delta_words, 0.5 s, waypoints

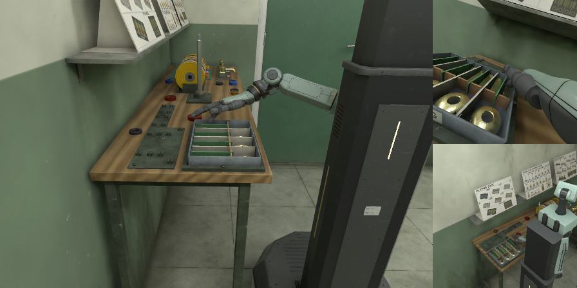R 38 408 986, -25 90 -34, -96 -27 -1, 14, tips 69 124 89, 28 131 147, 6 183 122, -23 173 117. Base. Camera 407, 1 43 90, 100 -2 0

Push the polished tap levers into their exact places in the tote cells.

R left 3 up 11 near 3 tipright 1 open 1t500500500i498502499m500500500r500500500 B500500500
